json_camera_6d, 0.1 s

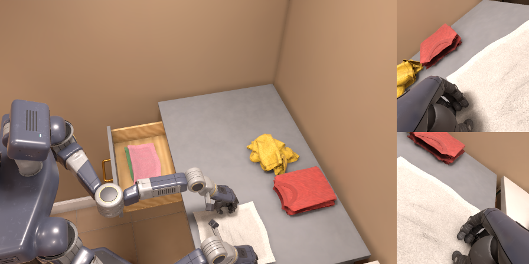R 151 459 1413, -2 61 80, 97 -18 16, 21, tips 16 31 123, 21 66 124, 4 69 124, -13 65 122, -28 67 109. L 105 310 1554, 1 72 69, -97 17 -16, 22, tips 15 -31 123, 21 -67 125, 4 -69 124, -13 -66 122, -27 -68 109. Base. Camera 2180, 0 -68 -73
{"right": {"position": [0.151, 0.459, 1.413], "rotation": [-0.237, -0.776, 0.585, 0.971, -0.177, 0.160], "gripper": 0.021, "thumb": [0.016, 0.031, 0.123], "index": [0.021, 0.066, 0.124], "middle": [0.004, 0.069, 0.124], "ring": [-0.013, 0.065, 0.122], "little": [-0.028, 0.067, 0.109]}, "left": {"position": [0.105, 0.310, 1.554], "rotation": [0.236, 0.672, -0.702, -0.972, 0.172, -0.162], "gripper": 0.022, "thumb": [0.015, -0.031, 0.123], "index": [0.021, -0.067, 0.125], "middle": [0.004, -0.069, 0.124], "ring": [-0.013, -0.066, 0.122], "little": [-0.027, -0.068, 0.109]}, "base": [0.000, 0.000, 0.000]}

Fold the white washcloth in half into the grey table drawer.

{"right": {"position": [0.150, 0.461, 1.414], "rotation": [-0.236, -0.776, 0.585, 0.971, -0.173, 0.163], "gripper": 0.003, "thumb": [0.017, 0.048, 0.117], "index": [0.020, 0.057, 0.122], "middle": [0.004, 0.064, 0.123], "ring": [-0.013, 0.064, 0.122], "little": [-0.028, 0.066, 0.109]}, "left": {"position": [0.104, 0.311, 1.555], "rotation": [0.236, 0.672, -0.702, -0.972, 0.169, -0.164], "gripper": 0.004, "thumb": [0.017, -0.047, 0.118], "index": [0.021, -0.058, 0.122], "middle": [0.004, -0.064, 0.123], "ring": [-0.013, -0.065, 0.122], "little": [-0.027, -0.067, 0.109]}, "base": [0.000, 0.000, 0.000]}
